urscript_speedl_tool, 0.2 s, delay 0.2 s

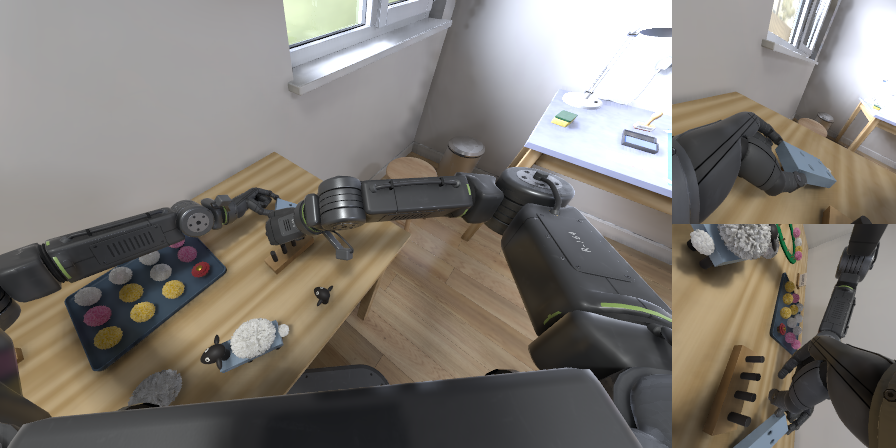R -109 408 281, -16 84 51, -95 0 -31, 8, tips 13 24 104, 13 53 105, 5 37 62, -8 34 55, -18 33 50. L -157 453 408, 85 53 6, 7 0 -100, 26, tips 16 -12 104, 12 -64 105, 5 -37 53, -9 -36 47, -18 -35 43. Base. Camera 518, 0 79 61, 100 0 0

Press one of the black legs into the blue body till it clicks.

speedl(in_tool([0.014, 0.013, 0.020, 0.00, 0.00, 0.00]), a=5) # right
rq_move(218) # right
set_thumb([0.000, 0.000, 0.000]) # right
set_index([0.000, 0.000, 0.000]) # right
set_middle([0.000, 0.000, 0.000]) # right
set_ring([0.000, 0.000, 0.000]) # right
set_little([0.000, 0.000, 0.000]) # right
speedl(in_tool([-0.054, 0.003, 0.018, -0.01, -0.20, 0.00]), a=5) # left
rq_move(222) # left
set_thumb([0.000, 0.000, 0.000]) # left
set_index([0.000, 0.000, 0.000]) # left
set_middle([0.000, 0.000, 0.000]) # left
set_ring([0.000, 0.000, 0.000]) # left
set_little([0.000, 0.000, 0.000]) # left
set_base([0.000, 0.000, 0.00])
